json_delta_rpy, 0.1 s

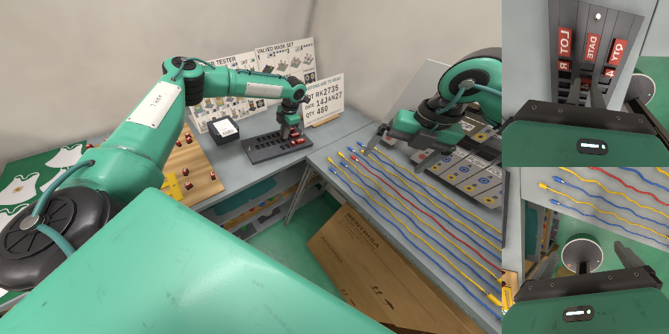R 560 -142 232, 0 0 -100, 0 -100 0, 110. L 718 201 59, -1 0 -100, -62 -78 1, 19. Base. Head 29 51. Camera 123 38 563, 55 31 -78, 49 -87 0

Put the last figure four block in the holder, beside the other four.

{"left": {"grip": 0.00}}
